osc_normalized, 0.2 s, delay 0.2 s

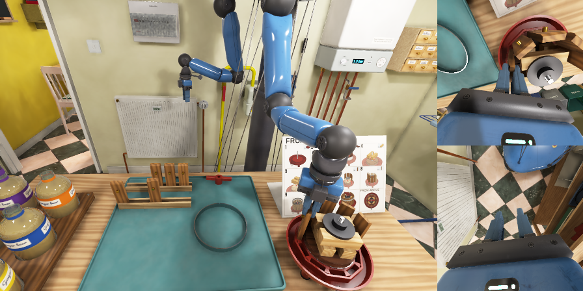R 284 -267 184, 0 0 -100, 0 100 0, 30. L 215 684 174, -2 0 -100, -66 75 1, 11. Base. Camera 624 925 617, -37 -76 -53, -91 41 5

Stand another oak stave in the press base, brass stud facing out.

[0.000, 0.000, 0.000, 0.000, 0.000, 0.000, 0.36, -0.002, 0.002, -0.023, -0.005, 0.007, -0.001, 0.45, 0.000, 0.000, 0.000]
